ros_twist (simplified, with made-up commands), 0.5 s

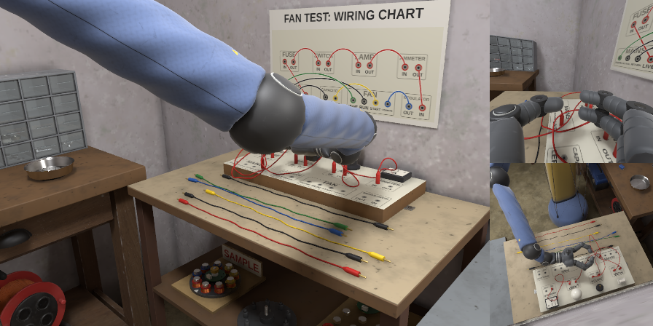R 950 -228 155, 31 95 -7, 95 -31 3, 24, tips 0 -24 158, 15 22 160, -15 22 160. Base. Camera -94 -909 496, 75 58 -32, 60 -80 -4

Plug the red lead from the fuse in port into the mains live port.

twist: {linear: {x: 0.016, y: 0.043, z: 0.010}, angular: {x: -0.52, y: 0.01, z: 0.49}}
gripper: {position: 0.024}
thumb: {thumb_x: 0.000, thumb_y: 0.000, thumb_z: 0.000}
index: {index_x: 0.000, index_y: 0.000, index_z: 0.000}
middle: {middle_x: 0.000, middle_y: 0.000, middle_z: 0.000}
cmd_vel: {linear: {x: 0.000, y: 0.000}, angular: {z: 0.000}}
